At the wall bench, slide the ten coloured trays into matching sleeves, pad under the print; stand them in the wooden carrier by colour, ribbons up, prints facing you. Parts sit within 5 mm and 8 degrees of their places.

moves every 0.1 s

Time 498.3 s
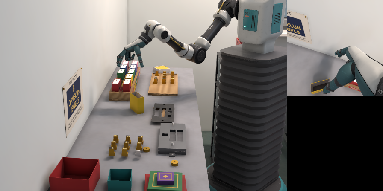C520 R482625719493591458401500517096t515488623i523605624m506607625r490541566l479539559e571622767

B511502422
B510502422
B510503424
B510503429
B509502434
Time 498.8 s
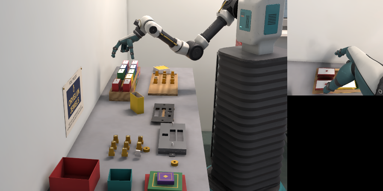C520 R472625765481591462410500544096t515488623i523605624m506607625r490541566l479539559e571623786

B508501442
B506501452
B505501463
B503501475
B502501487
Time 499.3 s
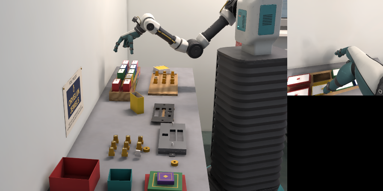C520 R472625792475590465419500558096t515488623i523605624m506607625r490541566l479539559e574623797

hold
hold
hold
hold
R502498501500499500500
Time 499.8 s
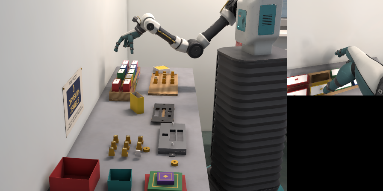C520 R472625793475591466419500559096t515488623i523605624m506607625r490541566l479539559e574623797

R505500506501496498500
R509503515503491495500
R515506528504485491500
R521509539504479488500
R525512547503476487500
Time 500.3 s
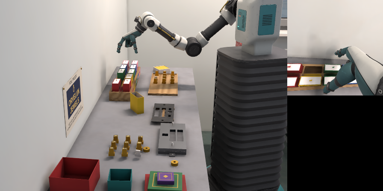C520 R478628804493594467409507541096t515488623i523605624m506607625r490541566l479539559e574622810

R528513551502475487500
R529514552501475489500
R529514552499477491500
R530515552497479493500
R530515552496481495500
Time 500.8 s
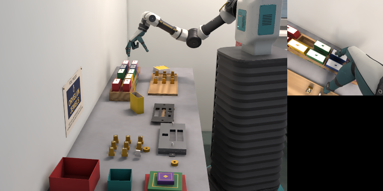C520 R493637831523593471403525501096t515488623i523605624m506607625r490541566l479539559e581615843

R531516551496483498500
R531516551495485500500
R531516551495487502500
R531517552496489504500
R531517550497491506500
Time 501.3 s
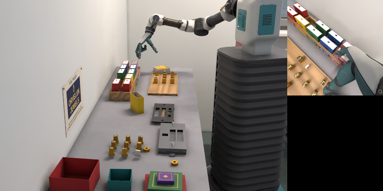C520 R509646858530591472406523474096t515488623i523605624m506607625r490541566l479539559e596601867

R532518551498492508500
R532519550499493510500
R531520548501494511500
R529520544502495512500
R525520536503496511500
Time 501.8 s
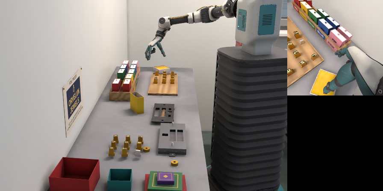C520 R524657885517595475408507462096t515488623i523605624m506607625r490541566l479539559e607584879

R518518524503497508500
R512516514502498505500
R507509505
hold
hold
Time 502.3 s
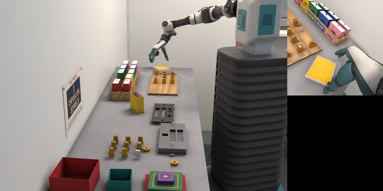C520 R529664893510597478408500460096t515488623i523605624m506607625r490541566l479539559e609586879

hold
hold
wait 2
R502498497
R502497497
hold
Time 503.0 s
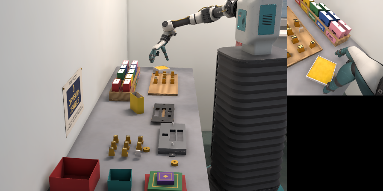C520 R529664893510597478409500459096t515488623i523605624m506607625r490541566l479539559e609585879

R501497498
hold
hold
R502505499500498501500
R502513500500497501500
R502520499
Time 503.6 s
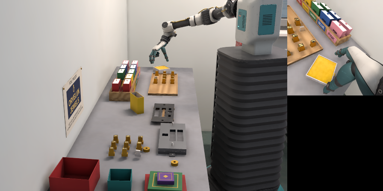C520 R529667893510597478409499458096t515488623i523605624m506607625r490541566l479539559e608590877

R501521498501499500500
R501520498501499500500
R501515498
R501508497500500500500
hold
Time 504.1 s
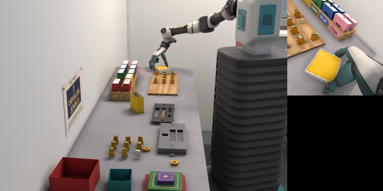C520 R529677893510597478410499456096t515488623i523605624m506607625r490541566l479539559e603600872

hold
R502497499t500505501i500493501m500494500
Rt500512501i500487501m500488500
Rt500508501i500494500m500488500
Rt500506500i500496500m500495500
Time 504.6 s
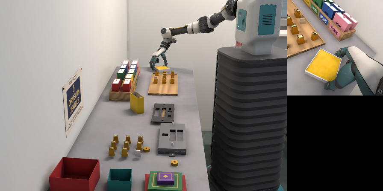C520 R529677893510597478410500456085t515496624i523596625m506596625r490541566l479539559e603600871

Rt500502500i500499500
Rt500507501i500496501m500498500r500500499
Rt500513502i500494501m500495500r500500497l500500497
Rt501516502i500492501m500493500
Rm500493500r500500497l501500497
Rt501514501i500491501m500492500r500500497l501501498
Rl501501498
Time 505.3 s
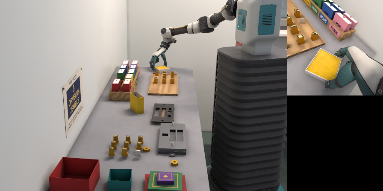C520 R529677893510597478410500456080t515500625i524595626m507595626r490540561l479540555e603600871

Rr500500497l500500498
Rl500500498
Ri499492501r500501497l500500498
R501493498
R501485498r500501498l500501498
R500477493501497501500
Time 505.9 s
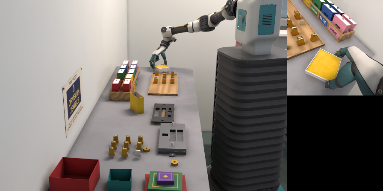C520 R529674893510597478410500456080t515500625i524595626m507595626r490541558l478541552e604598873

R497472483502492503500r500501498
R492468471504486507500
R488466460506481510500
R485466452507478512500
R485467449507476514500
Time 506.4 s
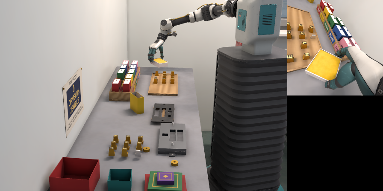C520 R522658876500599490428493431080t515500625i524595626m507595626r490542556l478541551e608582880

R485468448507475515500
R484470448508475517500
R484471447508476518500
R485473447507476519500
R485474448507477521500
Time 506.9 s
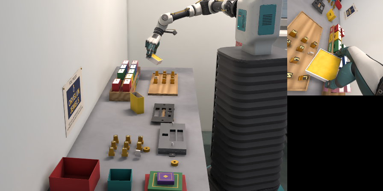C520 R513644849472596498468488406080t515500625i524595626m507595626r490542556l478541551e606572881

R484476448507478522500
R484478447507478523500
R484480448507479523500
R483481448507480525500
R483483448507481526500
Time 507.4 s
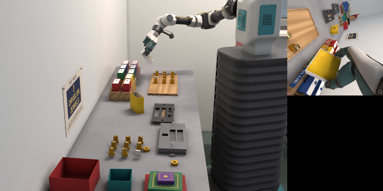C520 R502633822436576492509497400080t515500625i524595626m507595626r490542556l478541551e605594875

R484487451507483525500
R485492455506485523500
R488498463504488520500
R492505474503493514500
R496507486502496508500
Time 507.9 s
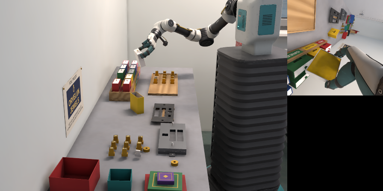C520 R495631803417552482528513405080t515500625i524595626m507595626r490542556l478541551e601618857

hold
hold
hold
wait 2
R501499499
R501499500
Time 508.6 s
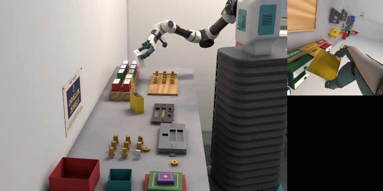C520 R495632803416551481529513405080t515500625i524595626m507595626r490542556l478541551e601619856

hold
hold
hold
B501503501
B503511504
B507522509
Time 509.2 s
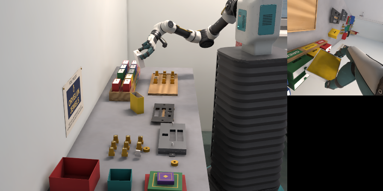C520 R495632802416551481530513405080t515500625i524595626m507595626r490542556l478541551e600619854

B511534513
R499498493 B514545517
B516554520
B517560523
B518562524
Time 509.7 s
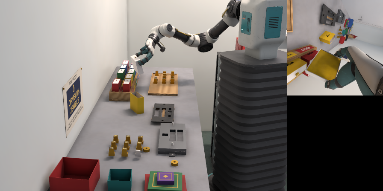C520 R492632765418551475536513408080t515500625i524595626m507595626r490542556l478541551e594620824

B518563524
B518561523
B517558523
B515551520
B513543517
